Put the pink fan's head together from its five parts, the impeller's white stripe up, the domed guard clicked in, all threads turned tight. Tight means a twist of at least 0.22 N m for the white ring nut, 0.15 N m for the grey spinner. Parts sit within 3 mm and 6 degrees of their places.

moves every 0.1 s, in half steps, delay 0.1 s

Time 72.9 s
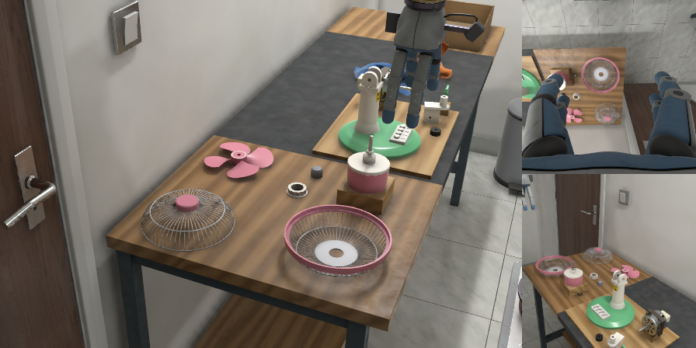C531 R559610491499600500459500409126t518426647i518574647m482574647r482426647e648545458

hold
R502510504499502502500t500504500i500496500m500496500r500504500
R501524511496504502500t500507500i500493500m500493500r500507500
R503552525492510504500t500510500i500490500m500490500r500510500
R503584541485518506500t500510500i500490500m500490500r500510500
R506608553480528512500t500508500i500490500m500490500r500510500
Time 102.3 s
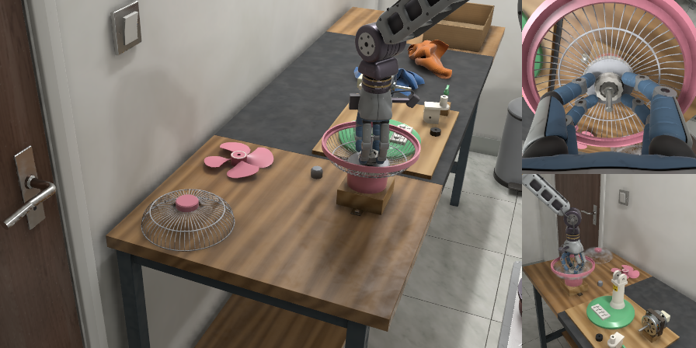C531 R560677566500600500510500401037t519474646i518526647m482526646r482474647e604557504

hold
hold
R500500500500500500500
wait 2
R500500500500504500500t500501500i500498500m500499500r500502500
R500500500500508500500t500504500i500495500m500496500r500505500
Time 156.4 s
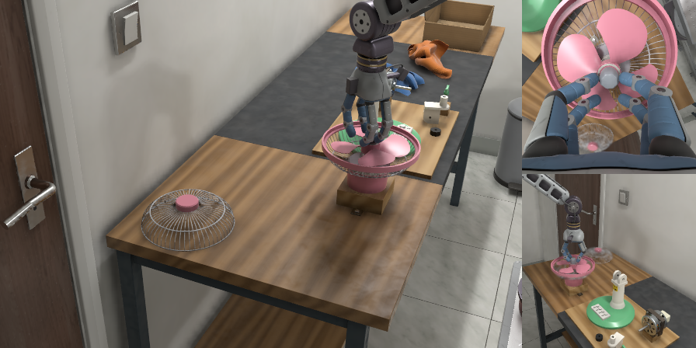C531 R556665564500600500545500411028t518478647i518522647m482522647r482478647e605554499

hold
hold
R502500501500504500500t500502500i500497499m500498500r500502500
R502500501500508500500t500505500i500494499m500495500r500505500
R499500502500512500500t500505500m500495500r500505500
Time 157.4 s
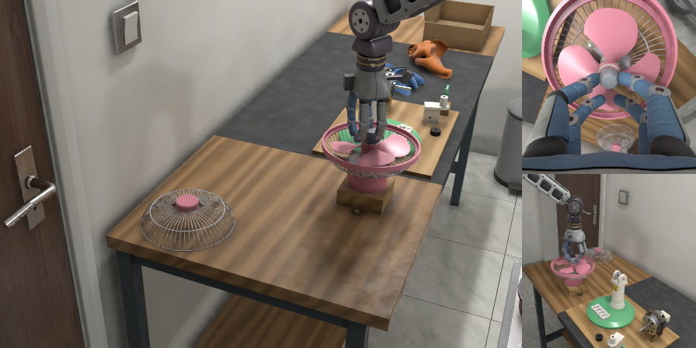C531 R555665566500600500511500401022t518481646i518520647m482512644r482488645e605554500

R504498518500620500500t500512496i500481493
R508498516501622498500r500505498
R510498516501622498500
R513498513500622500500
R515498510502622501500
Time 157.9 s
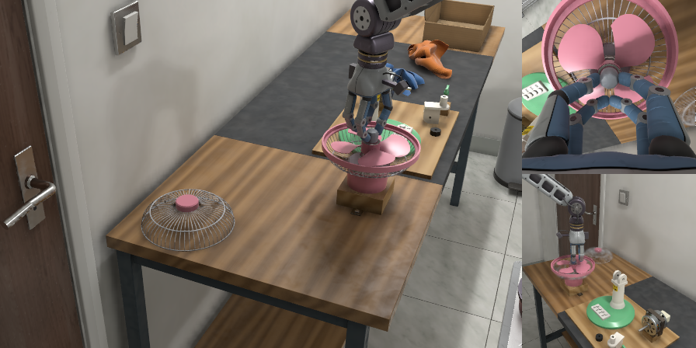C531 R558665570500600500414500450021t518482647i518520647m482506643r482494643e605555502

R518498506501622498500
R519498502501622498500
R517500498500622500500
R517498495502622501500
R516498492500622500500
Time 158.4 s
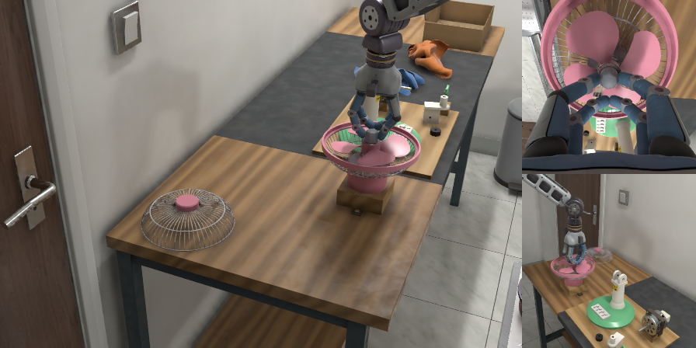C531 R562665570500600500414500551021t518481647i518519647m482506643r482494643e608554501

R514498488500622500500
R511498486501622498500
R505498484501622498500
R504500482500622500500
R499500482502622501500
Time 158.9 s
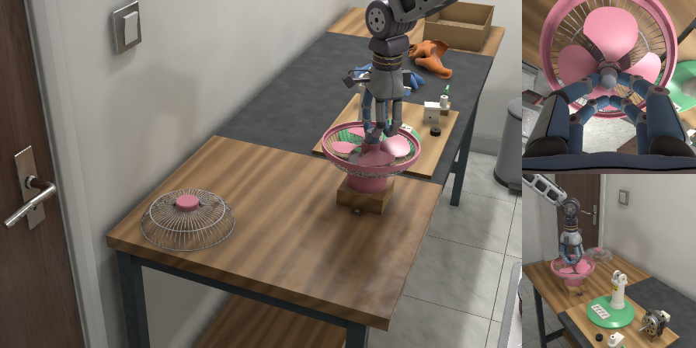C531 R564665566500600500503500600021t518481647i518518647m482506643r482494643e609553499

R495498483503622500500
R492500484501622498500
R490500487500622500500
R486500489500622500500
R483500492500624500500
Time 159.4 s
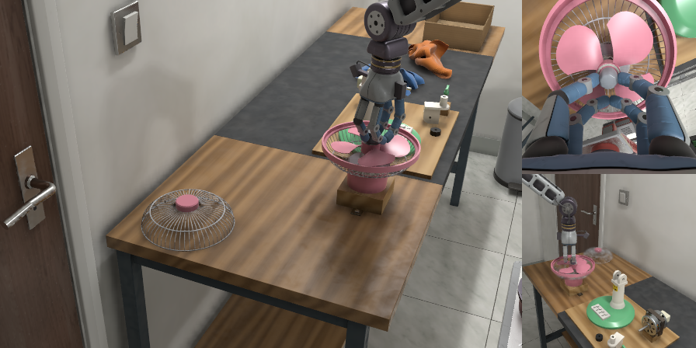C531 R562665562500600500584500555021t518481647i518518647m482506643r482494643e609552497

R482500496501624498500
R482498501501622498500
R483500505501622498500
R484500508500614500500
R491498505500576500500
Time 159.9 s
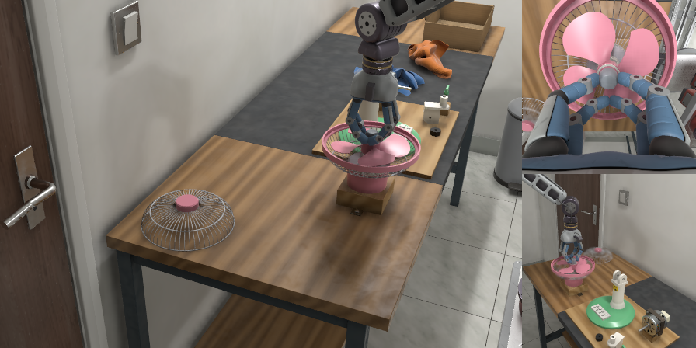C531 R558665562500600500588500453021t518481647i518518647m482506643r482494643e607553497

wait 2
R500500500
Rt500510496i500487495m500496498r500504498
R500500500500496500500t500503499i500495499m500499500r500501500
R501498498500494500500t500499500i500501500m500501500r500499500
R503500500500488500500
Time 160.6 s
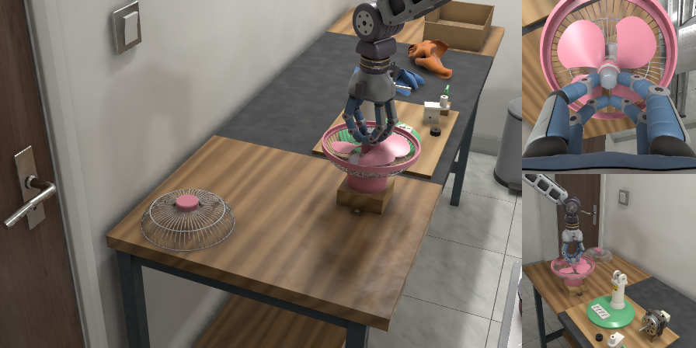C531 R557665563500600500576500435022t518481647i518519647m482507643r482494643e606553498

R503500500501482498500t500499500m500501500r500499500
R505500497500462500500t500499500i500501500m500501500r500499500
R508500493500440500500t500497500i500503500m500503500r500497500
R514500496500412500500t500497500i500503500m500503500r500497500
R515500497500392500500m500503500r500497500
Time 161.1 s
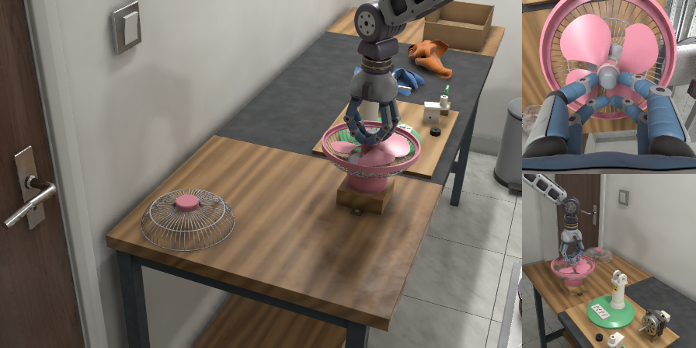C531 R558665562500600500593500464029t518477647i518522647m482509643r482491643e608553497

R517498501500380500500t500500499i500500499m500507502r500493502
R518500504500378500500t500502500m500509503r500491503
R517500508498378499500i500499500m500508503r500491503
R515500510497378500500t500501500i500499500m500506502r500494502
R512500514499378502500
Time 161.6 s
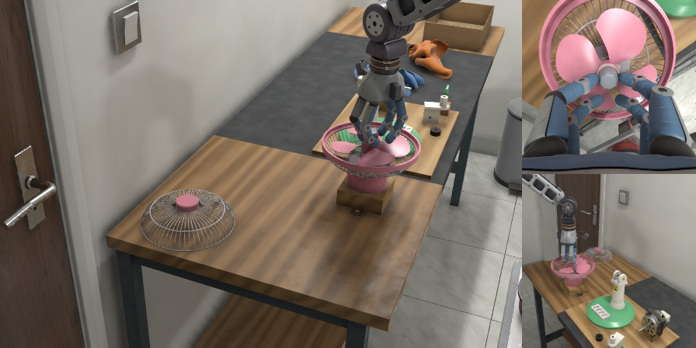C531 R562665563500600500578499562029t518478647i518523647m482519646r482481646e609552497

R510500516499378502500
R505500517500378500500r500499500
R502500520500378500500
R498500519500378500500
R494500518500378500500
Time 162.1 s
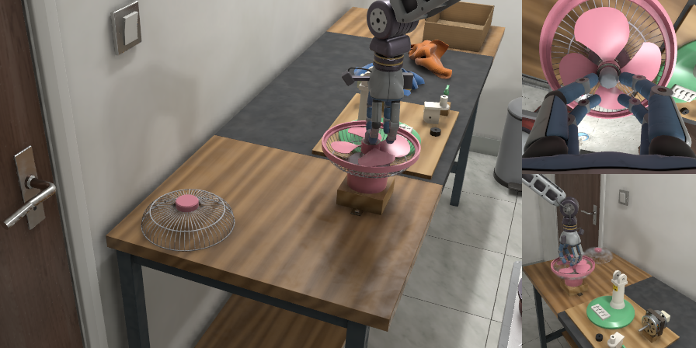C531 R564665567500600500483500599028t518478647i518522647m482521646r482479646e609553499

R490500515500378500500
R487502513500378500500m500501500
R484500510500378500500
R482498506500378500500r500499500
R482500504498378499500
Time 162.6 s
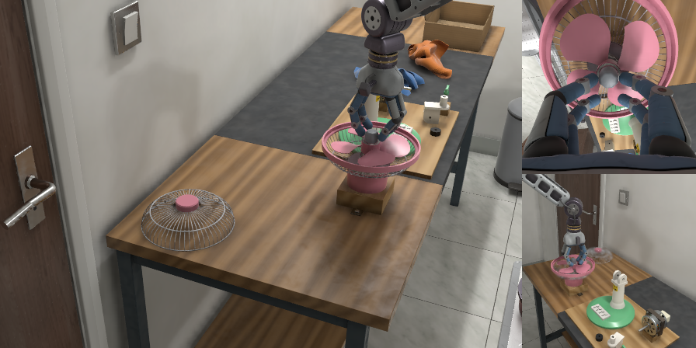C531 R561665570500600501405500532028t518478647i518522647m482522647r482479646e607555502

R483500499498378499500
R482500496499378502500
R485500490499378502500
R484502488500378500500
R488500486500378500500
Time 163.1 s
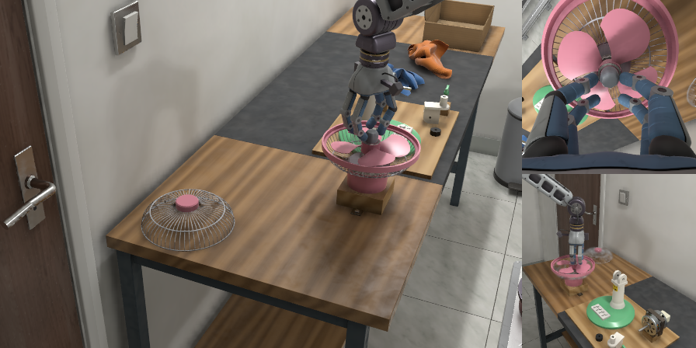C531 R557665569500600500426500433029t518478647i518523647m482522647r482478646e605555502

R492500484500378500500
R496500482500378500500
R499500482500378500500
R504500482498386499500
R503500490498426499500
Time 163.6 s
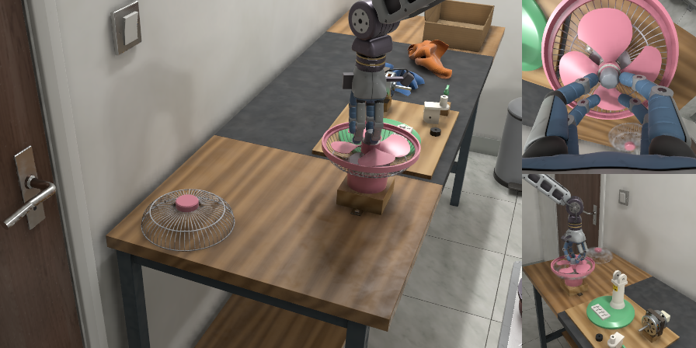C531 R555665566500600501513501401029t518478647i518523647m482522647r482478646e605554500

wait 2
R500500500500500500500
hold
Rt500502500i500498500m500498500r500501500
R500500500500504500500t500505500i500495500m500495500r500505500
R500500500500508500500t500505500i500495500
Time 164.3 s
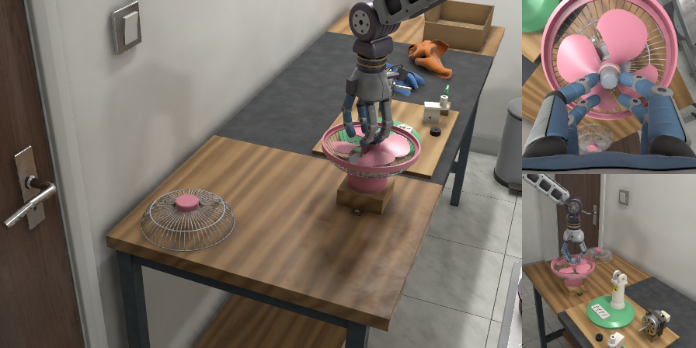C531 R556665564500600500544500410027t518479647i518522647m482521647r482478646e605554499

R499500502500512500500t500502500i500500499m500495500r500505500
R500500503500518500500t500500499i500501499m500496500r500505500
R498500506500538500500t500506498i500492497m500495498r500505498
R498500509500560500500t500510497i500485496m500490496r500510496
R499500514502588501500t500514495i500481494m500486494r500513494
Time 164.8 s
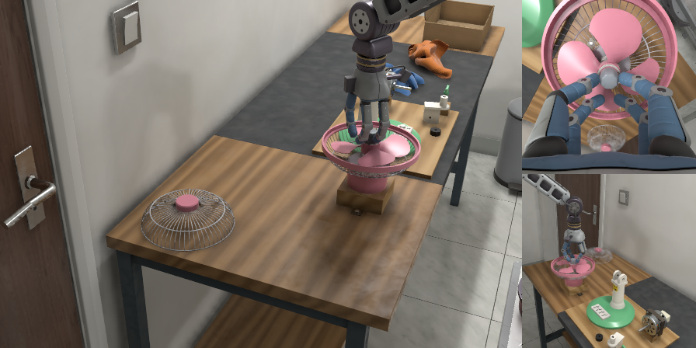C531 R555665565500600500524500403023t518481647i518521646m482514646r482486646e605554499

R502500517502608501500m500489495
R505500517500620500500i500481493
R508500516500622500500m500495498
R512500514500622500500
R513500513500622500500
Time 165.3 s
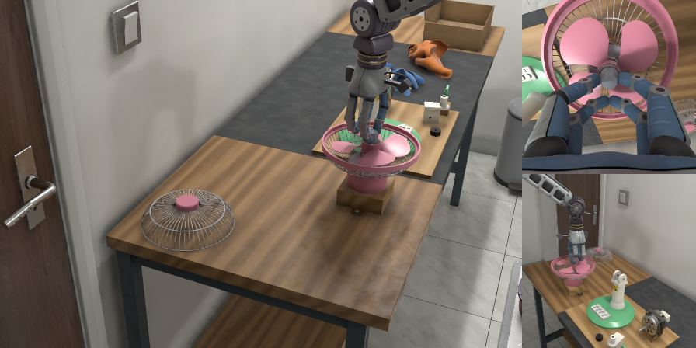C531 R557665569500600500434500425022t518482646i518520646m482506642r482493642e605555502

R515500510501622498500
R516500505501622498500
R517500501501622498500
R517500498500622500500
R517500495502622501500
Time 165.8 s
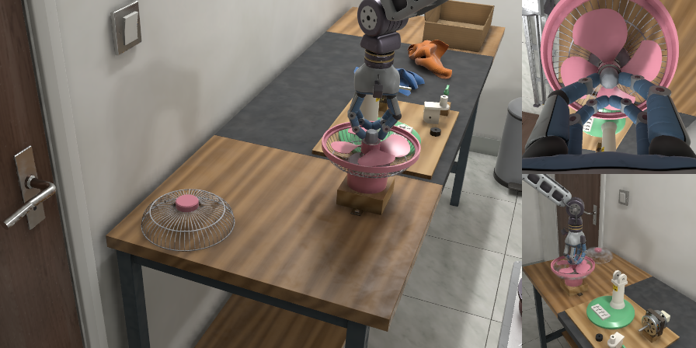C531 R561665570500600500405500532021t518482647i518519646m482506642r482493642e607555502

R516500492503622500500
R513500487501622498500
R510500485500622500500
R507500485500622500500
R504500482500622500500
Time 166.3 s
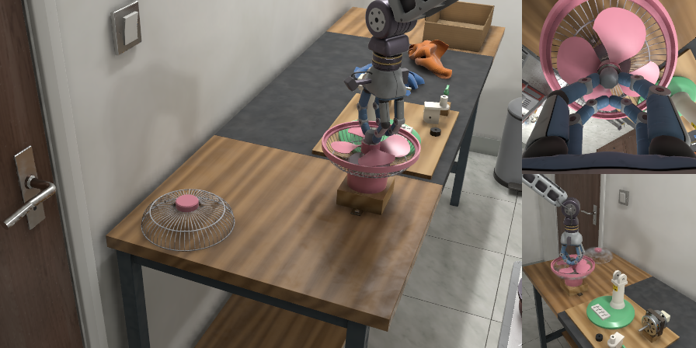C531 R564665567500600500482500598021t518481647i518519646m482506642r482493642e609553499

R499500482500622500500
R496500482501622498500
R492500484501622498500
R490500487500622500500
R486500489500622500500
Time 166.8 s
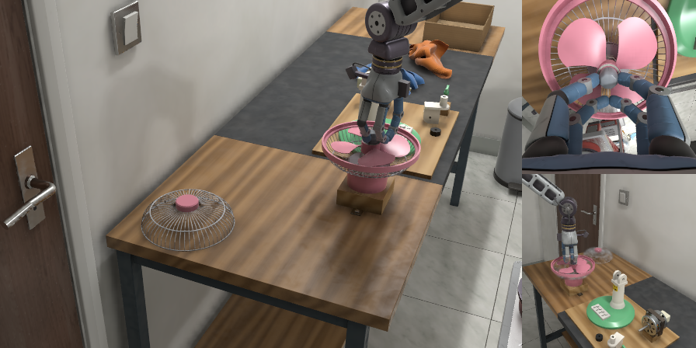C531 R562665563500600500578500563021t518481647i518518646m482506642r482493642e609552496

R483500492500622500500
R482500496500622500500i500483494
R482500501500622500500
R483500505500622500500
R485500506501616498500
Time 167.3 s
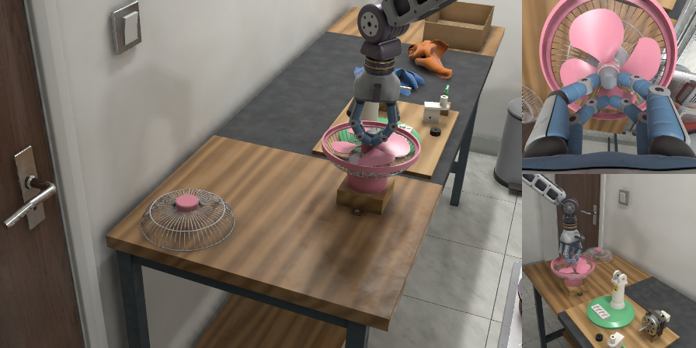C531 R558665562500600500593500462022t518481647i518519646m482506642r482493642e607553497

R491500505500576500500
R496500502500532500500
hold
R500500500
R500500500500498500500t500510497i500487496m500496499r500504499
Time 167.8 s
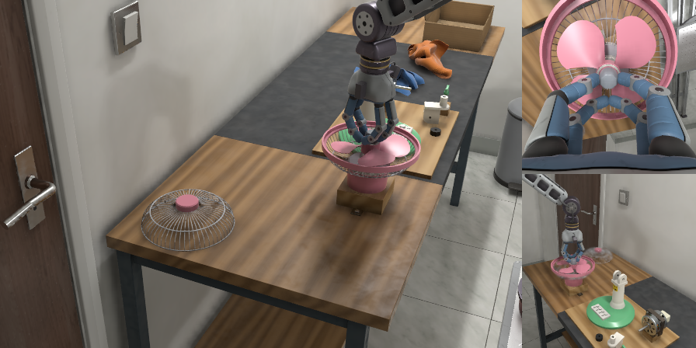C531 R557665563500600500575500433022t518481647i518519646m482506642r482493642e606553498

R500500500500496500500t500504499i500495499m500499500r500501500
R501500498500492500500t500499500i500501500m500501500r500499500
R501500498500488500500
R503500500500482500500t500499500
R505500497500462500500t500499500i500501500m500501500r500499500
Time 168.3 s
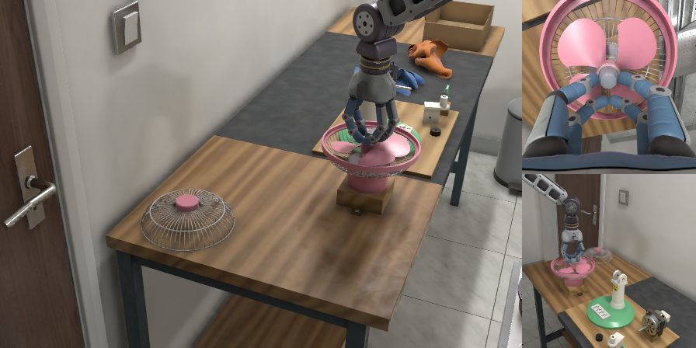C531 R557665563500600500580500440025t518479647i518521647m482507643r482492643e607553498

R508500496500440500500t500497500i500503500m500503500r500497500
R514500496500412500500
R517500498500390500500m500503500r500497500
R518500499499378502500t500501500i500499500m500509502r500492502
R518500504497376500500m500510503r500491503
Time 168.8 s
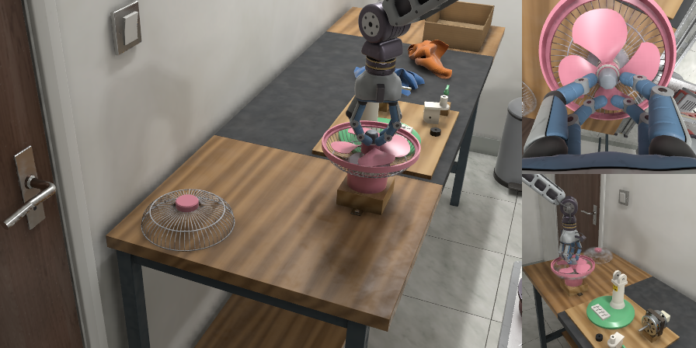C531 R560665562500600500599500515031t518476647i518523647m482512643r482488643e609552496

R517500508500376500500m500509503r500492503
R514500511500376500500r500495502
R513500513500376500500m500503501r500497501
R509500517500376500500
R504500518500376500500
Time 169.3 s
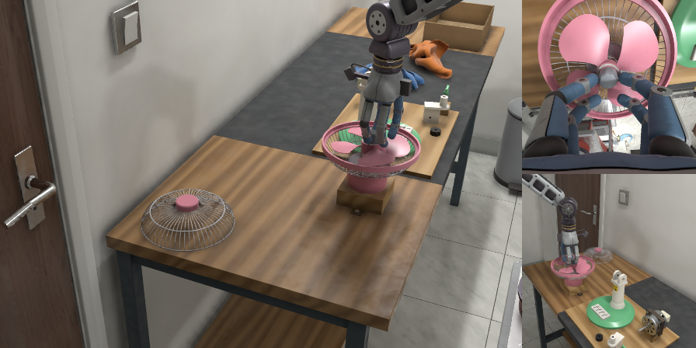C531 R564665564500600500543500590028t518478647i518522647m482521646r482479646e610552497

R501502518498376499500
R498500519498376499500
R494500518499376502500r500499500
R489500514499376502500m500501500
R486500512500374500500
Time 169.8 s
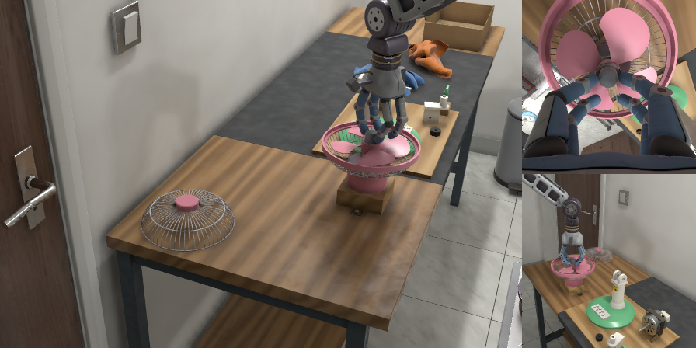C531 R563665569500600500440500580028t518478647i518522647m482521646r482479646e609554500

R484500510500374500500
R482500506500376500500
R482500501499376502500
R483500499499384502500
R488500499500424500500
